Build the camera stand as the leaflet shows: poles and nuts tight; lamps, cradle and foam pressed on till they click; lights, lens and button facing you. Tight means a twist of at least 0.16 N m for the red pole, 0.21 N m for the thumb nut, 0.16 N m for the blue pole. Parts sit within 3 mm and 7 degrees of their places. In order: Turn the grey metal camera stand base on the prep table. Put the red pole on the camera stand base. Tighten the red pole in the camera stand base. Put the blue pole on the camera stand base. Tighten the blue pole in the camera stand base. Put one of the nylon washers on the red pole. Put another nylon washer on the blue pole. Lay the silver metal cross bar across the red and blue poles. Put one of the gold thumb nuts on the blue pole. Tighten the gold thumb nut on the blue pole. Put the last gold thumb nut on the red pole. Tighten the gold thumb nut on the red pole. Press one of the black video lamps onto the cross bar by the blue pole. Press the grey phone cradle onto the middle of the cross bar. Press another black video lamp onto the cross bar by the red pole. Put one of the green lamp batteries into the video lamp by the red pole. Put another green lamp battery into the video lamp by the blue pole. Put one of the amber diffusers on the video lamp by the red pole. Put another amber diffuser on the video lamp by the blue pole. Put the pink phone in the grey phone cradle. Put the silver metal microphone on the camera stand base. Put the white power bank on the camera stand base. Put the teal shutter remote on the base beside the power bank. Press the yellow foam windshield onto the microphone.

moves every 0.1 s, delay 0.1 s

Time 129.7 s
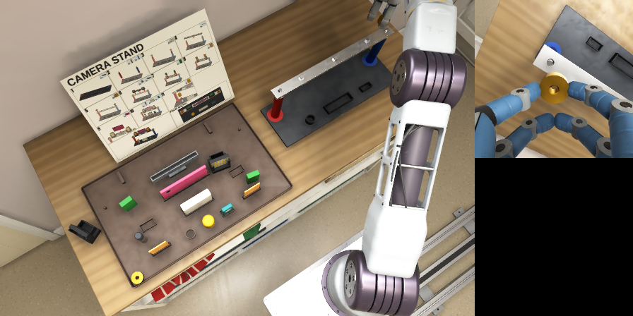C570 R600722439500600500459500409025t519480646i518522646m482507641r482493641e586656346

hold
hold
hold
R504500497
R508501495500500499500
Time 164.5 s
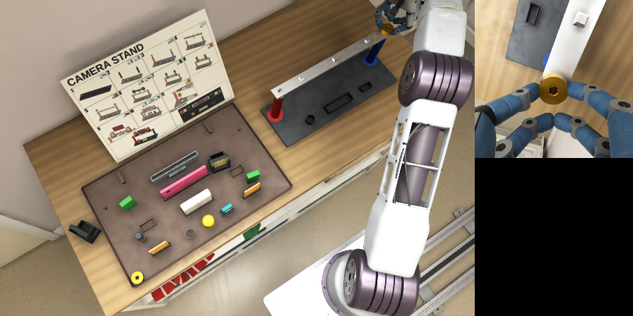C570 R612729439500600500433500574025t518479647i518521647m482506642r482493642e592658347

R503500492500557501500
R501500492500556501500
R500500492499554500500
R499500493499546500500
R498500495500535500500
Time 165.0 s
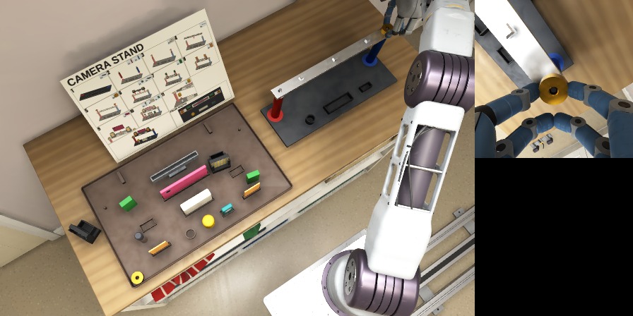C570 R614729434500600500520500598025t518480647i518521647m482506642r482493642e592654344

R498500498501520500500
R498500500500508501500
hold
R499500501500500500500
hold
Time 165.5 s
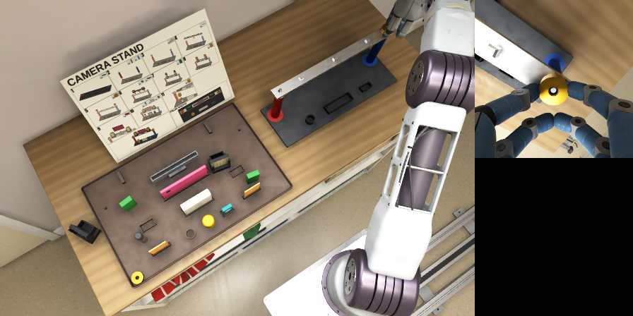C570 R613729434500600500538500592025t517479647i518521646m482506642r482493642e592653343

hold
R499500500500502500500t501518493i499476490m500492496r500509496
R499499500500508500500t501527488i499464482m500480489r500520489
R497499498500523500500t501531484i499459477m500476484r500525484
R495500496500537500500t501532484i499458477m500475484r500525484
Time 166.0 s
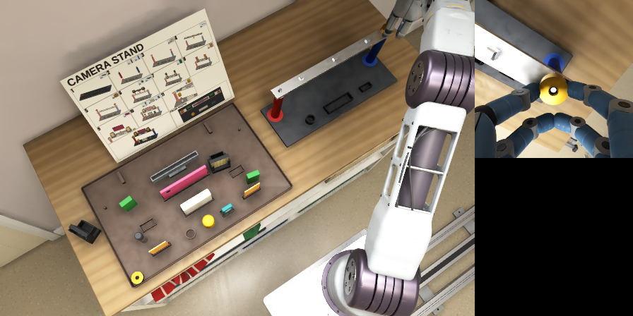C570 R613729433500600500551500586024t518480647i518520646m482505642r482495641e591652342

R495499496500540500500i499459477
R495499497501535501500
R495499498501531501500
R495499499500529500500
R495499500500529500500
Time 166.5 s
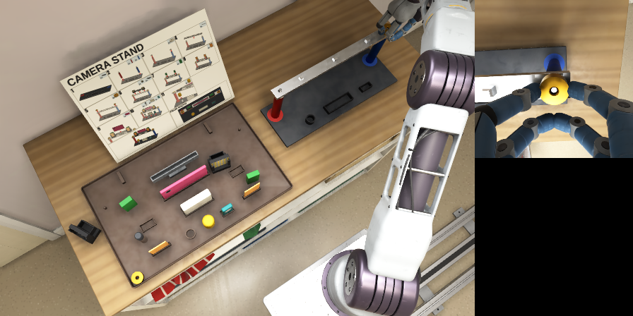C570 R611729431500600500591500541024t518481647i518521646m482505641r482495641e590649341

R496499500500529500500
R496499500500523500500
R497499500500515500500
R500500500500498500500
R501500502t502530485i499458476
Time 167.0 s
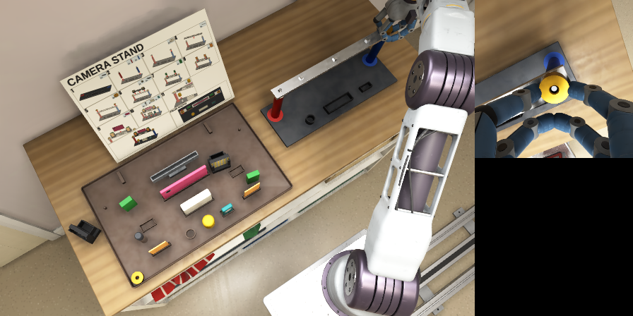C570 R609729430500600499599500513024t517481646i518521646m482505641r482495641e590649340

hold
hold
hold
R500500500500500500500
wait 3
R500500500
hold
Rm500476484r500524484
Rm500477484r500523484
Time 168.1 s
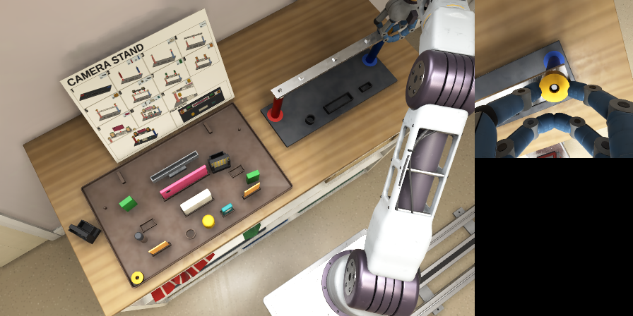C570 R610729430501600499599500516024t518481646i518521646m482505641r482495641e590648340

Rt500528486i500459477m500478485r500522485
Rt500514495i500479492m500491494r500509494
Rt500499500i500499500m500503500r500497500
Ri500501500m500504500r500496500
Rm500504501r500496501
Rt500500499
Rt500499500i500501500m500502501r500498501
Rt500495500i500504500m500506501r500494501
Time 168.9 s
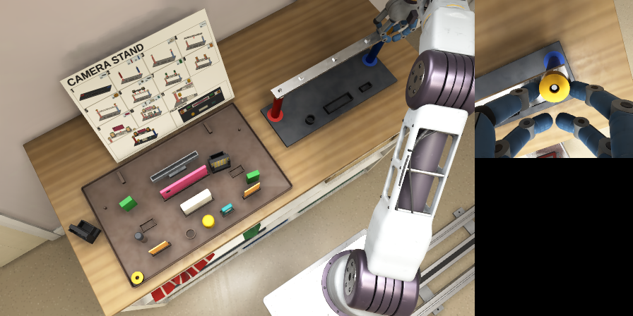C570 R610729430501600499599500516029t518478647i518523647m482510642r482490642e590648340

Rt500491500i500509500m500515503r500485503
Ri500510500m500517504r500484504
Rt500497500i500506500r500487504
Rt500501500i500500499m500508502r500492502
Ri500497500
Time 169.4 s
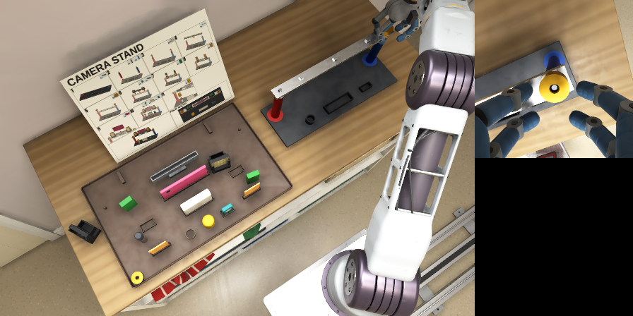C570 R610729430501600499599500516045t518471647i518532647m482527646r482473646e590649340

Ri500496500
hold
hold
R499492501
R497484500501499501500
R488480490501497501500
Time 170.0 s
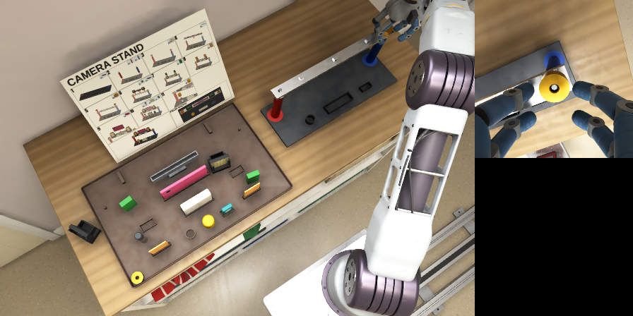C570 R609727430500600499599500516040t518472647i518528647m482529646r482471646e589648339

R477482478500494500500
R463487466500483499500
R456493459500472500500
R453497455500464500500
R455500457500461500500
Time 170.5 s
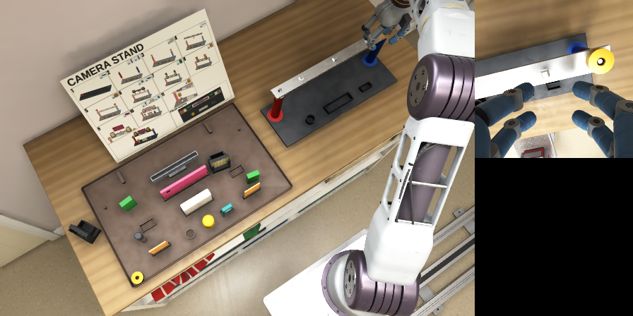C570 R594721416500600500590500544040t518472647i518528647m482529646r482471646e580630324

R455501458500459500500
R456501458499459500500
R456502458499459500500
R456503458500460500500
R456504459500460500500
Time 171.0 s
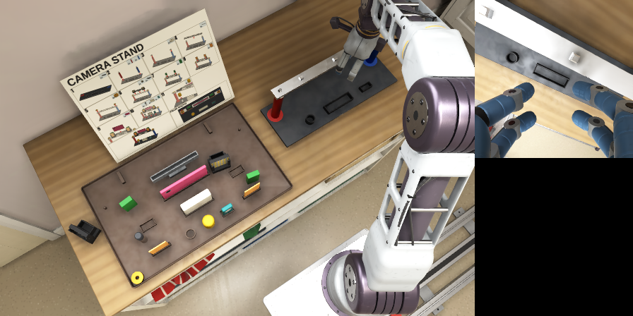C570 R571722394501600500537499593040t518472647i518528647m482529646r482471646e571619306

R456504458500460500500
R457506459499459500500
R457506458499459500500
R456507459500460500500
R456506458500460501500
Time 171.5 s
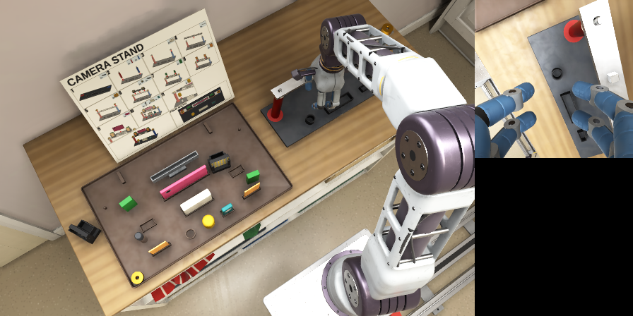C570 R548724373501600501466500594040t518472647i518528647m482529646r482471646e564613291

R456507458499460500500
R456507458499460500500
R456507458500460500500
R457507459500459501500
R457508459499459501500
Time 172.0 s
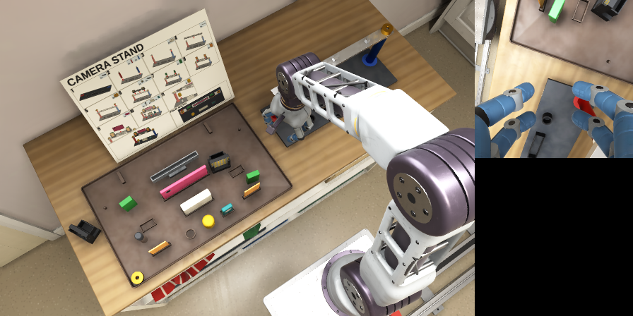C570 R525728351501600502413500548040t518472647i518528647m482529646r482471646e560611281

R456508459499460500500
R456507458500460500500
R456508458500460500500
R456508459499460501500
R456508459499460500500
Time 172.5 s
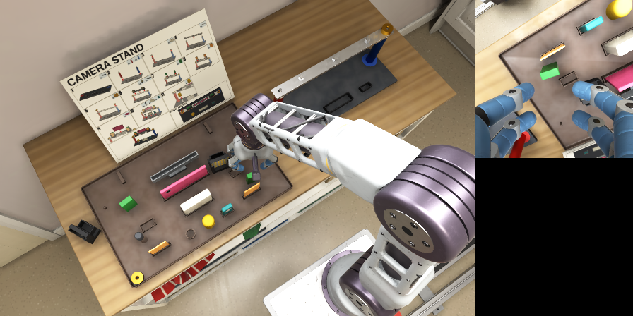C570 R503732330501600502402501478040t518472647i518528647m482529646r482471646e553611276

R456508459499459500500
R456509459499459500500
R456509459499460501500
R456509458499460501500
R455509459500460501500
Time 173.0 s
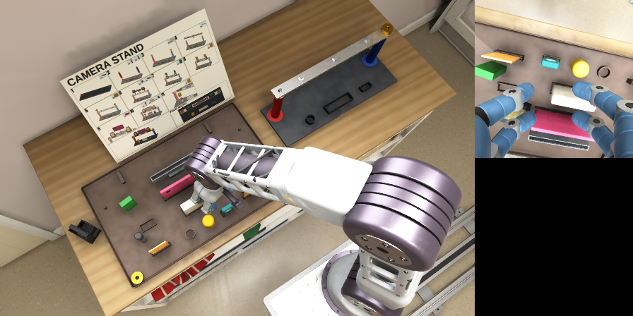C570 R480736309500600501442501419040t518472647i518528647m482529646r482471646e542613273

R456509459500460500500
R456509459499460500500
R456510459499460500500
R455511458499459501500
R455511457500460501500
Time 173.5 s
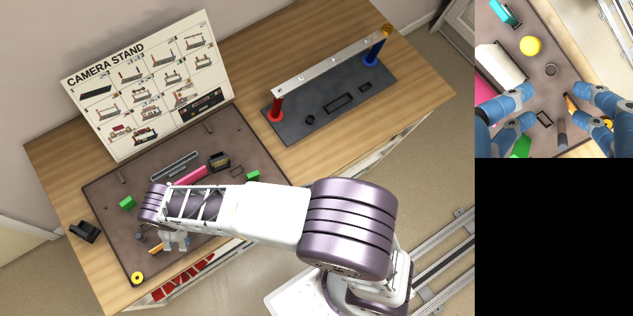C570 R457741288501600501510501400040t518472647i518528647m482529646r482471646e525619268

R453514456500466501500
R452516454500474500500
R455521457499485500500
R461522463499494501500
R473523476
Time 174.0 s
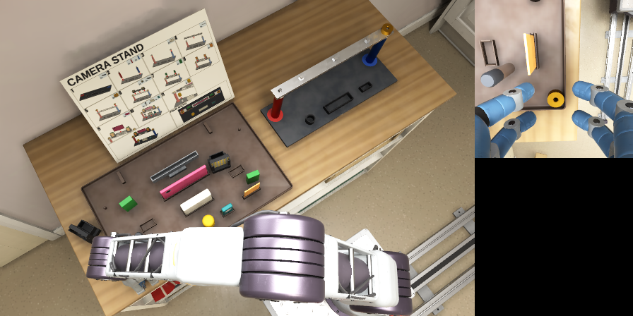C570 R433750265501600501554500416040t518472647i518528647m482529646r482471646e506631260

R485520486
R495512495
R498504499
R500500501500500500500
hold
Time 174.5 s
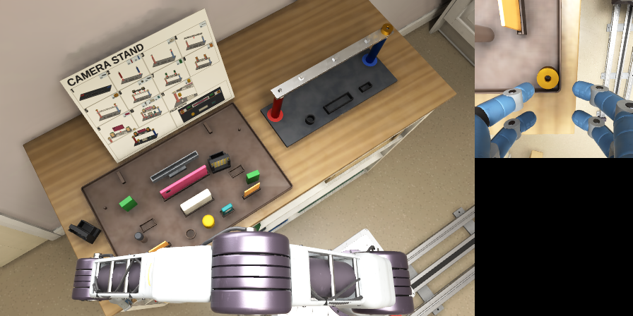C570 R428756260500600500554501416040t518472647i518528647m482529646r482471646e501635258

hold
Ri500501500
Rt500493502i500507502m500506502r500494502
Rt500480504i500521504m500521504r500479504
Rt500466502i500536502m500536502r500464502
Rt500462498i500538498m500538498r500462498
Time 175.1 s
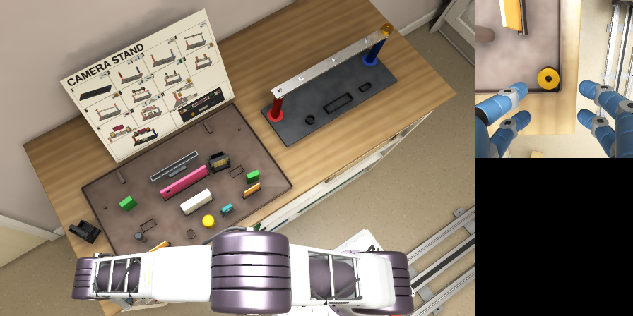C570 R428756260500600501554500416079t518452651i518547651m482547651r482453650e501635258

Rt500475496i500527496m500527496
Rt500487497r500487497
hold
hold
hold
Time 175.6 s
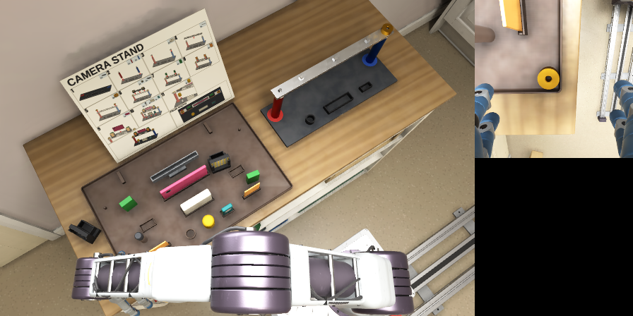C570 R428756260500600501554500416126t518426647i518574647m482574647r482426647e501635258

Rt500505500i500498500m500498500r500502500
Rt500509500i500495500m500495500r500505500
Rt500511500i500492500m500492500r500508500
Rt500510500i500490500m500490500r500510500
Rt500507500i500490500m500490500r500510500
Rt500505499i500490499m500489499r500511499
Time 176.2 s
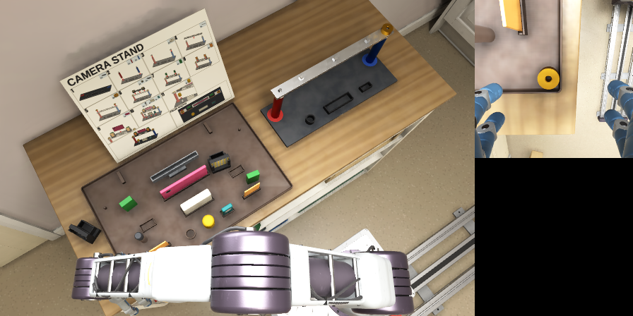C570 R428756260500600501554500416108t518439647i518564647m482564647r482436647e501635258

Rt500504499i500490499m500490499r500510499
Rt500505500i500490500m500490500r500510500
Rt500506500i500490500m500490500r500510500
Rt500507500i500489497m500489497r500511497
Rt500508500i500488492m500488492r500512492
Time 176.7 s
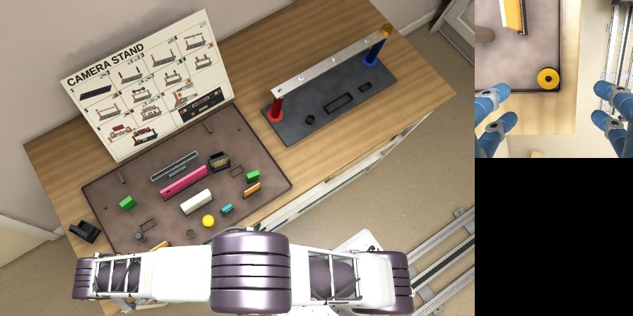C570 R428756260500600501554500416085t518447647i518548647m482548647r482452647e501635258

Rt500508499i500489488m500488488r500512488
Rt500508496i500490487m500489487r500511487
Rt500508493i500490491m500490491r500510491
Rt500508490i500490496m500490496r500510496
Rt500509488i500489499m500490499r500510499
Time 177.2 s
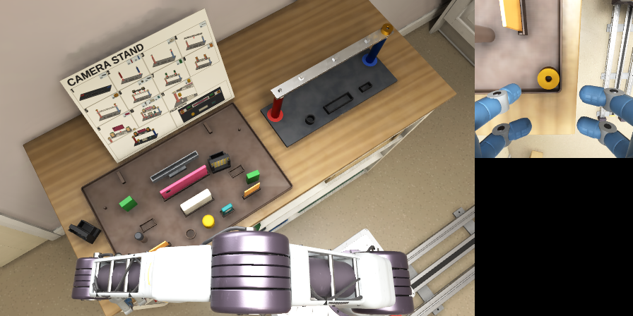C570 R428756260500600501554500416054t518460641i518530631m482530631r482471631e501635258

Rt500510491i500489500m500495500r500506500
Rt500509495i500494500m500495500r500506500
Rt500507499i500496500m500495500r500505500
Rt500506500
Rt500506500
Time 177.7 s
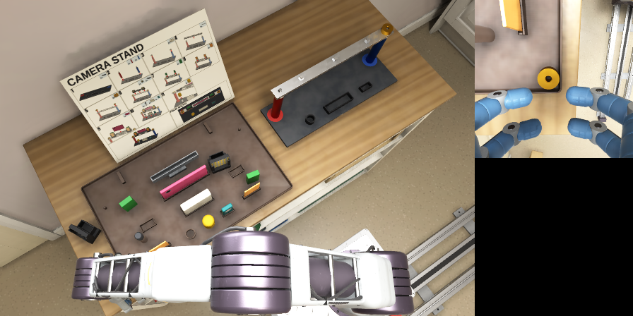C570 R428756260500600501554500416029t518474631i518519631m482520631r482481631e501635258

Rt500506500
Rt500505500
Rt500502499i500496498m500496498r500504498
Rt500501500i500500499m500500499r500500499
Rt500501500m500501500r500499500
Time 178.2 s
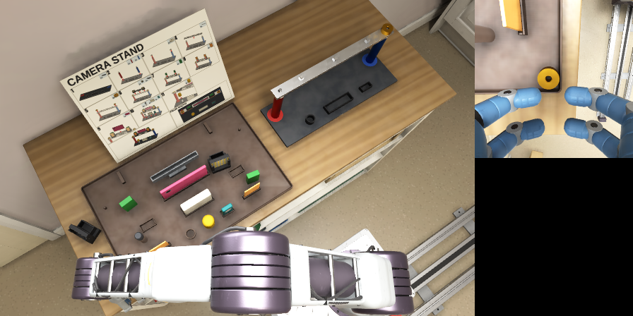C570 R428756260500600501554500416020t518481631i518517630m482517630r482484630e501635258

Rm500502501
hold
hold
R500501500500513500500t500504500i500497501m500497500r500503500
R499502500501526499500t500506500i500496501m500495500r500505500
R499503499501535498500i500495500m500495500
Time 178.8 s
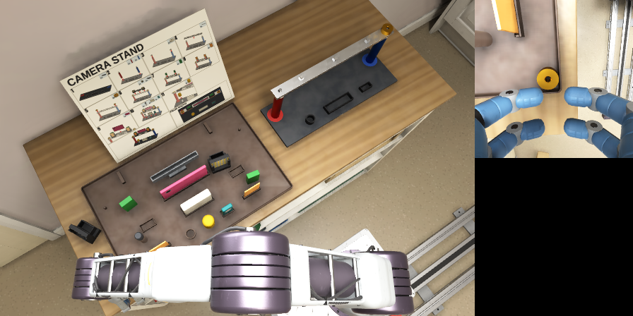C570 R428757260500600501539501408015t518485631i518517631m482516631r482484631e501635258

R499503499500538497500t500504500i500495500m500495500r500505500
R499502500500540498500t500503500i500495500m500495500r500505500
R499502501500540498500t500503500i500495500m500495500r500505500
R499502500499540498500t500503500i500495500m500495500r500505500
R499503501498540498500t500504500i500495500m500495500r500505500
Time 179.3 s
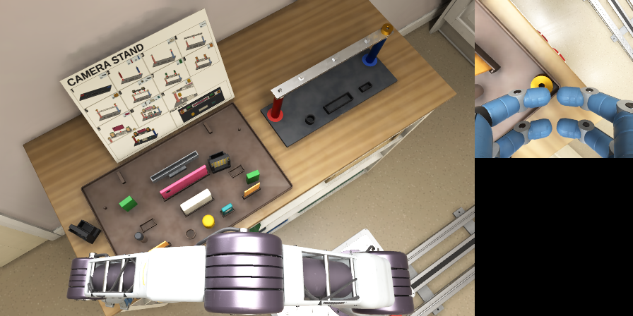C570 R427758260504600499470500404003t518491631i518509631m482509631r482491631e499637259

R499502501498541498500t500504500i500495500m500495500r500505500
R500502501498541498500t500504500
R500502500498540498500t500504497i500493496m500493496r500507496
R500502500498540498500t500506495i500490493m500489493r500511493
R499502500498540498500t500502498i500495497m500495497r500505497
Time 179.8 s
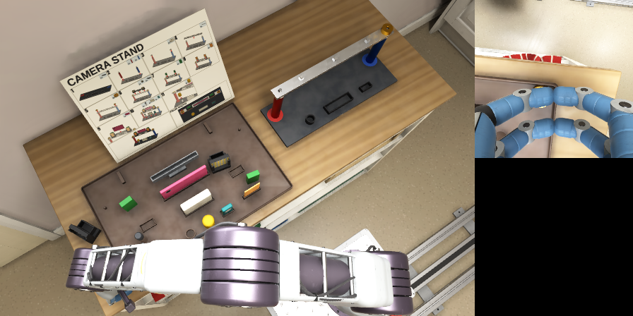C570 R427759260505600492415500448000t518494630i518506631m482506631r482494631e498638261

R499502501498540499500
R500503501497540500500t500501499i500497498m500496498r500504498
R500503501497540500500i500497498
R500502500497540500500r500504498
R500502500498540501500
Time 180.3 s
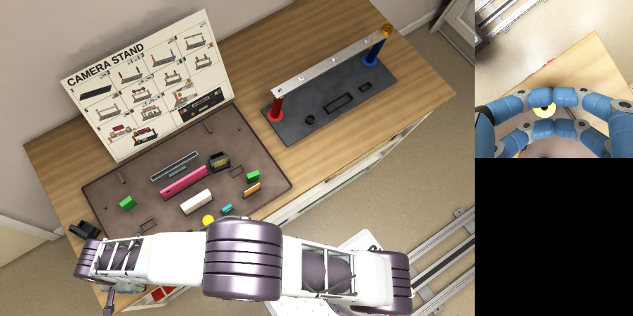C570 R427760260498599487401500517000t518493630i518506630m482506631r482494631e499637263

R500502500498541501500m500497498r500503498
R500504500498539501500t500501499
R500511500498530501500
R500517500499519501500
R500520500
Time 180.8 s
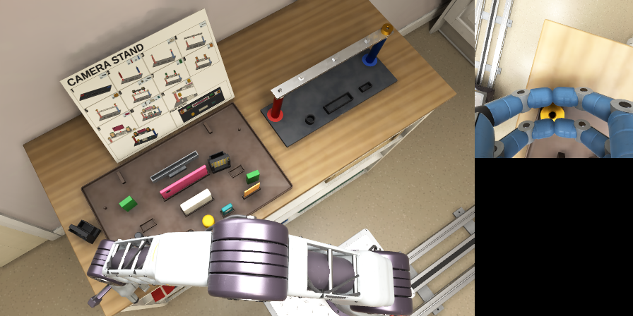C570 R426765260489599488427500568000t518493630i518506630m482506631r482494631e500636262

R500516500500503501500r500503498
R500510500
R500504500500500500500m500497498
Rr500502499
Rm500498499r500502499
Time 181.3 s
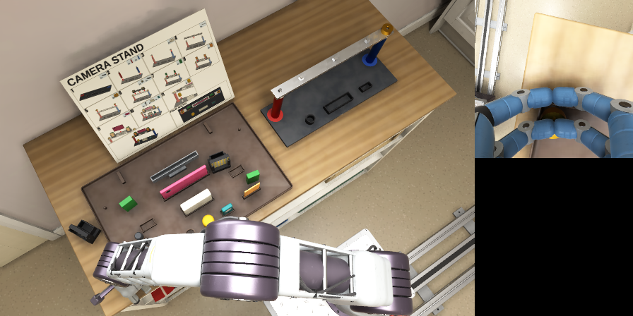C570 R426769260488599488428500570000t518493630i518506630m482506630r482494630e498638262

R500502501i500498499m500498499
R499502505
R497502511t500501499
R495502515
R495502517m500499499
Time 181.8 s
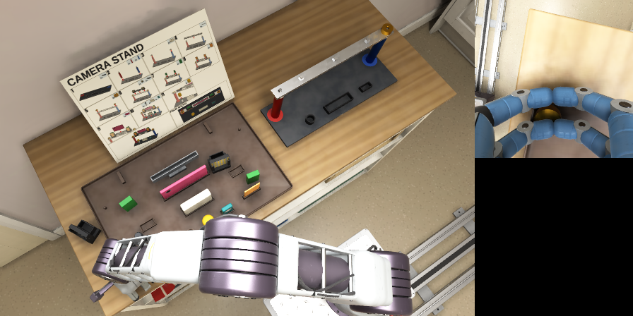C570 R425769263488599488428500570000t518493630i518506630m482506630r482493629e497639264

R495502516
R495501515
R497497509m500498499r500502499
R499494504
R500489500
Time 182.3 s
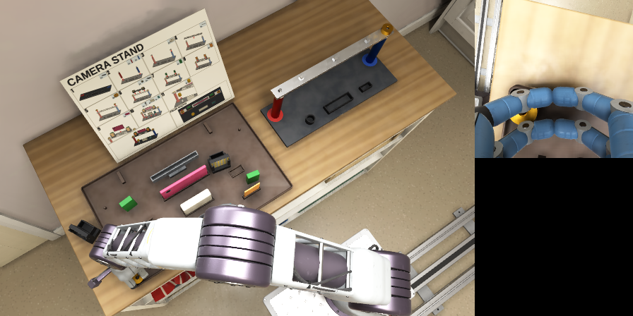C570 R423768269488599488428500570000t518493630i518506630m482507630r482494630e497639267

R500485500
R500482499
R500483499
R500489500
hold
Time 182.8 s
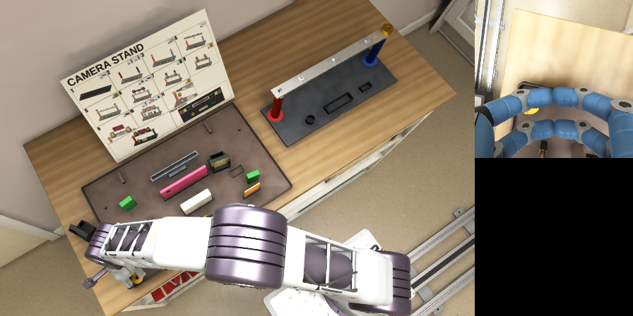C570 R423761269488599488428500570000t518493630i518506630m482507630r482494630e501636267

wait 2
Rt500499502i500500501m500500502r500499502
Rt500486511i500515512m500515513r500484513
Rt500461519i500542519m500542520r500458520
Rt500443515i500561515m500561515r500439515
Rt500452506i500555504m500555504r500446504
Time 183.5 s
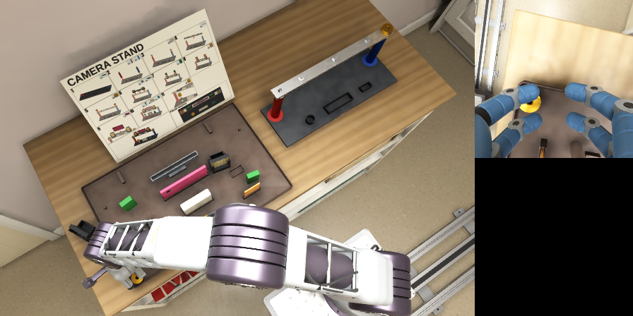C570 R423760269488599488428500570069t518457649i518542650m482543650r482457650e501636267

Rt500472498m500533496
Rt500487496
Rt500494498m500503499
Rt500496499
Rt500498500m500499500r500500499
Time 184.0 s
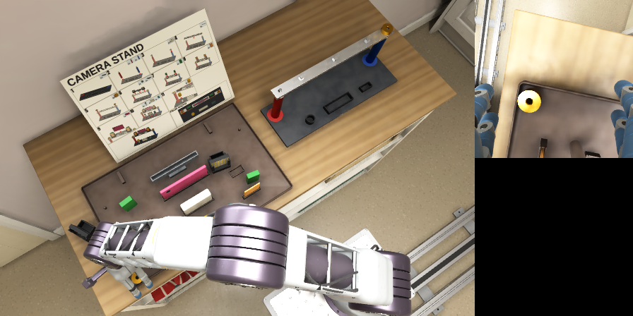C570 R423760269488599488428500570126t518426647i518574647m482575647r482425647e501636267

R501497501t500508500i500497500m500497500r500503500
R505489503502499498500t500512500i500494500m500493500r500507500
R510480507505498495500t500512500i500491500m500491500r500509500
R514472509508498493500t500509500i500490500m500490500r500510500
R515472511508498492500t500506500i500489500m500490499r500510500
